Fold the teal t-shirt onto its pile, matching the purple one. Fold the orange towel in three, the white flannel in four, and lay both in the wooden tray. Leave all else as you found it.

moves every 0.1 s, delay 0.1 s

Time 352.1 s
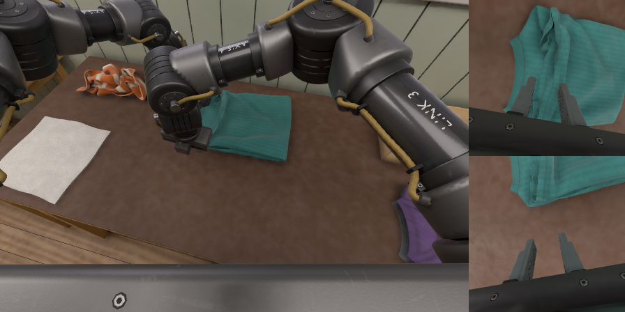C557 R470631340491595530597515479034e531545329 L474630393534593518592471474034e418547332 E500557

B476500500
B491500502
B499500509
B501500520
R499500500 B501500533
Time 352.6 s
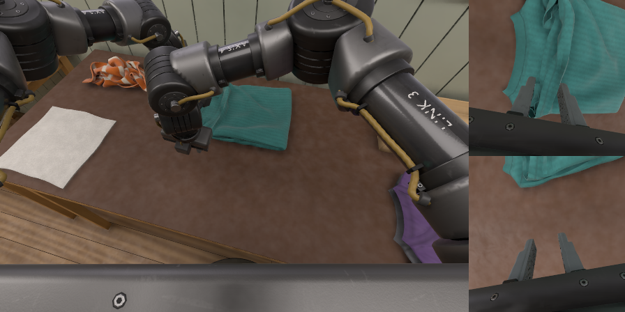C558 R470632339491595530597515479034e531544326 L473632392533593517592471475034e418547329 E500557

L497499498 B500500545
R498499498 B500500556
B500500563
R499500500 L499500500 B500500569
B500500574
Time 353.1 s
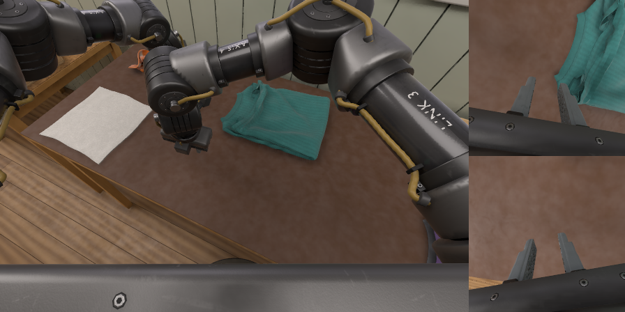C557 R470631339491595530597515479034e531544326 L473632392533593517592471475034e417547330 E500557

B500500574
B500500575
B500500573
B500500567
B500500560
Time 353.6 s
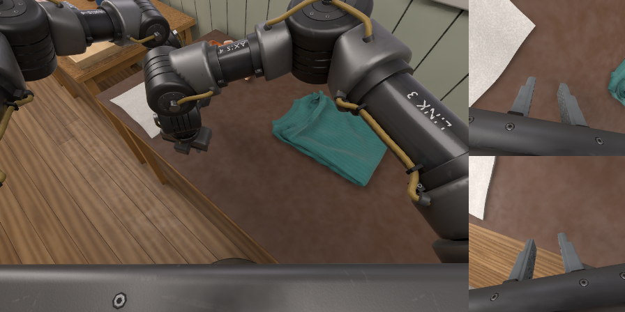C557 R470631339492595530597515479034e532544326 L473631392534593517592471475034e418547330 E500557

B500500550
B500500540
L502500500 B500500529
L502500500 B500500515
R503500500 L503500501 B503500502
